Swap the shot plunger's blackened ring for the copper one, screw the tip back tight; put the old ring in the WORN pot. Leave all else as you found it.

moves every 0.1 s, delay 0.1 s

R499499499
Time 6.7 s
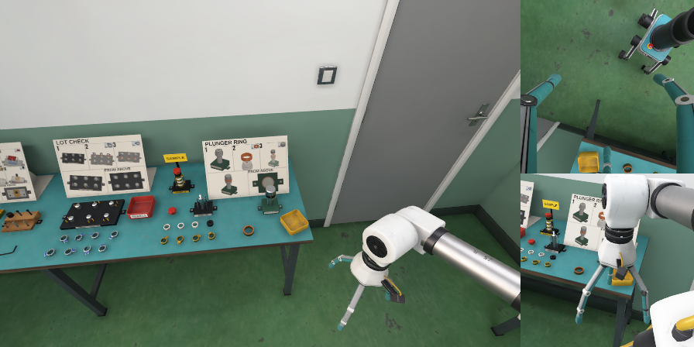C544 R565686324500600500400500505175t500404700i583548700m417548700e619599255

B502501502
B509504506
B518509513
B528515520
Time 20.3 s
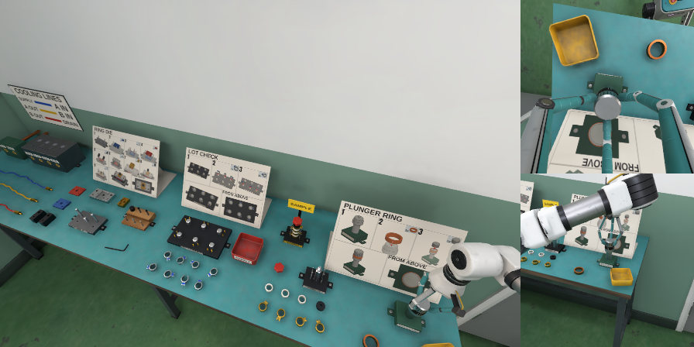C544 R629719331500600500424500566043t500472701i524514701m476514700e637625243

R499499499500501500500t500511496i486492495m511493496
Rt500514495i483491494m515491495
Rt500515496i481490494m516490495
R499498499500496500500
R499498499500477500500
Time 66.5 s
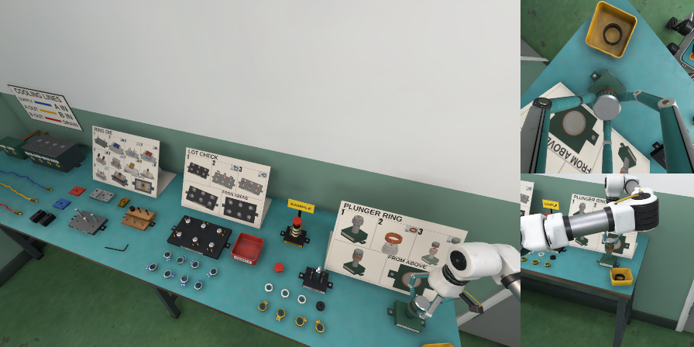C544 R628719330500600500400500505045t500471699i525513699m475515699e642641242

R499499499500426500500t500495500i505503500m495503500
R499499499500422500500t500493500i505504500m494503500
R499499498500421500500t500495500i504504500m495503500
R499498498500420500500
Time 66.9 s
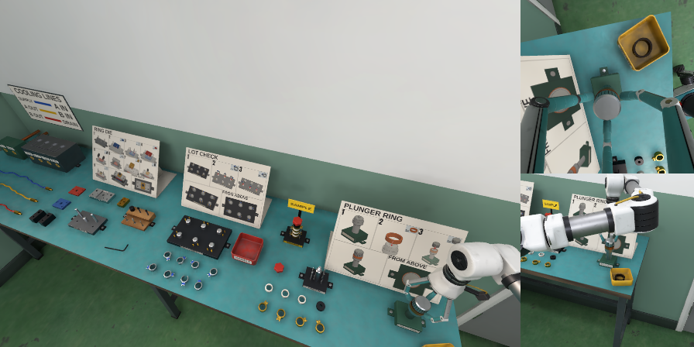C544 R629718330500600500420500440056t500465699i530516699m470517699e642642242

R499499499500420500500e501505500
R499498499500420500500
R499499499500420500500
R499499499500420500500
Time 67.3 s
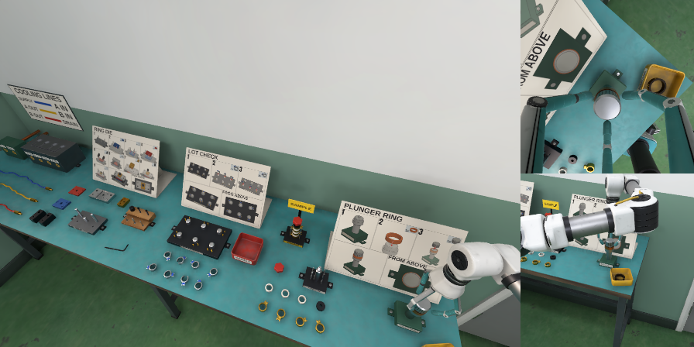C544 R629718330500600500490500400061t500463699i531518699m468518699e642643242

R499498499501420500500
R499498499501420500500
R499498499500420500500e501505500
R499499499500420500500
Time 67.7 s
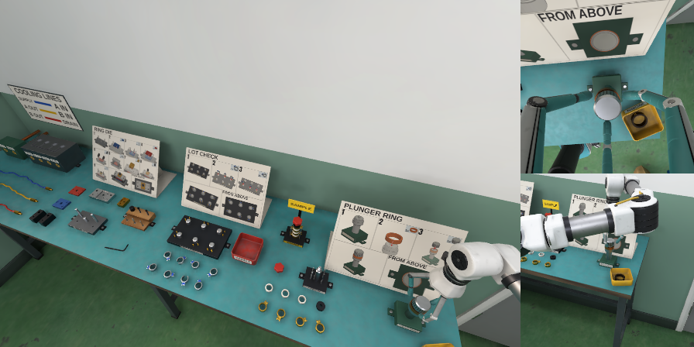C544 R629719330500600500567500426061t500463699i531518699m468519699e642643242

R498499499500420500500
R498499499500420500500
R498498499500420500500
R499498499500420500500
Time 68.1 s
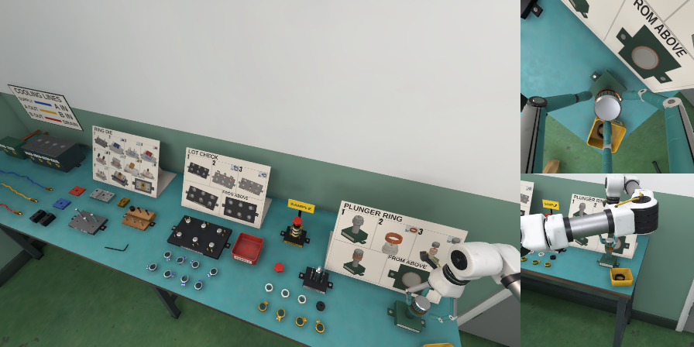C544 R629719330500600500600500501061t500463699i531518699m468519699e642644242

R499498499500420500500e500503502
R499498499500420500500
R499499499500423500500t500502500i498499500m502499500
R499499499500442500500t500507500i494496500m507496500
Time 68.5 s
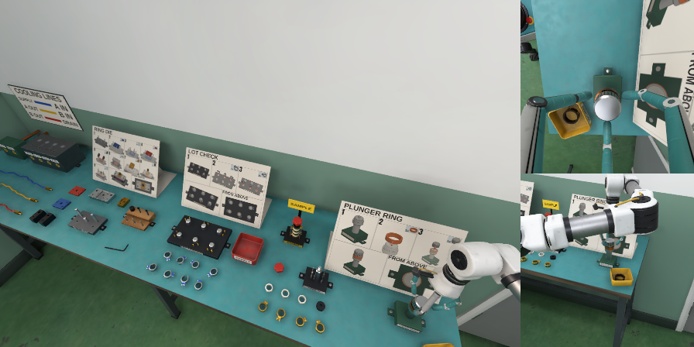C544 R629718330500600500566500575061t500463699i531518699m468519699e642644242

R498498499500464500500t500511500i490494500m510494500
R498498499500483500500t500511500i490494500m510494500
Rt500499500i499500500m501499500
Rt500503499i495496498m508496498
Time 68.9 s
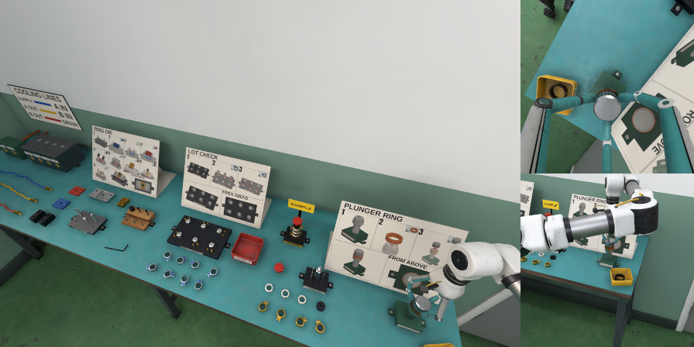C544 R629718330500600500522500598044t500472699i524514699m475514700e642644242

R499499499t500509497i488492496m515493495
Rt500513497i484490495m518491494
Rt500511497
R499498498500504500500
R499498499500523500500i485492495
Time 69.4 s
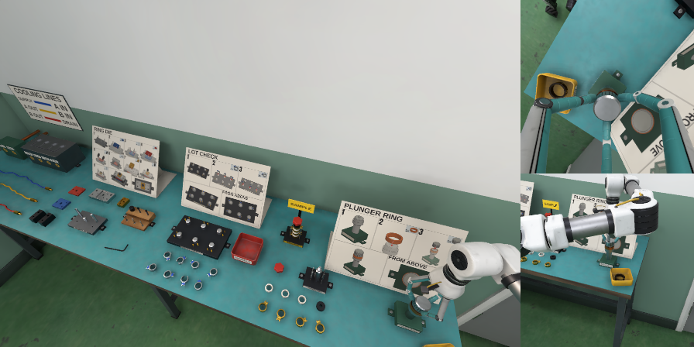C544 R629718330500600500520500598042t500473698i523513699m476513699e642644242

R499498499500546500500i484492495
R498498499500565500500e500501502
R498498499500575500500
R498498499500578500500
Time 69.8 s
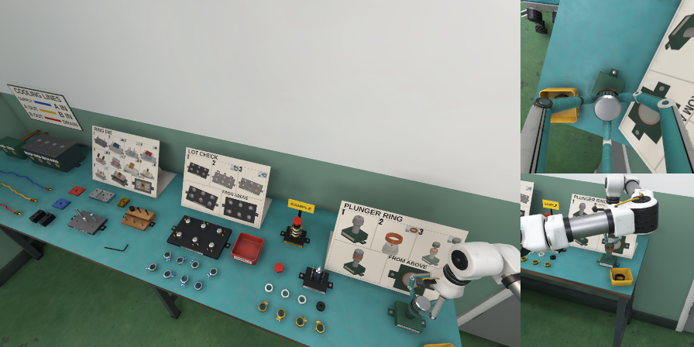C544 R629718330500600499553501585042t500473698i523513699m476514699e642644242

R499498498500579500500
R499498498500580500500i483493495m516489495e500501501
R499498498500580500500
R498498498500580500500
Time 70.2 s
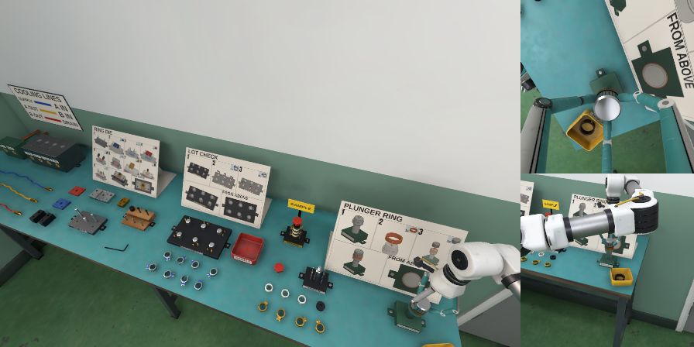C544 R629719330499600500598501520042t500474698i524514699m476514699e642644242

R498498498500580500500
R498498498500580500500e500501501
R498498498500580500500
R498498498500580500500
